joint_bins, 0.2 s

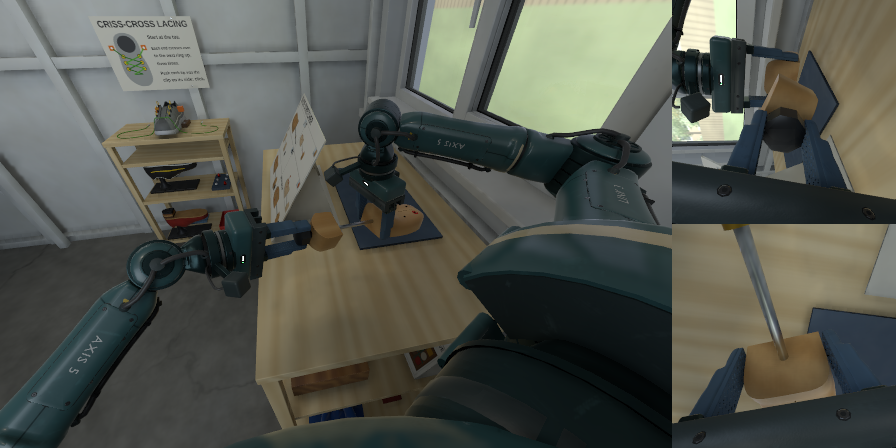R joints 82 80 -76 115 -91 98 -48, 381 -384 885, 0 -5 -100, 99 -11 1, 69. L joints 50 4 -58 91 -90 46 -136, 400 -219 927, -11 -97 -22, 12 21 -97, 32. Torso joints 290. Base. Head -39 39. Camera 96 -54 1229, 60 -49 -63, -63 -78 0

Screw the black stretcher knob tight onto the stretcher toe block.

128 128 128 128 128 128 128 138 128 128 127 129 126 127 104 0 128 128 128 128 128 128
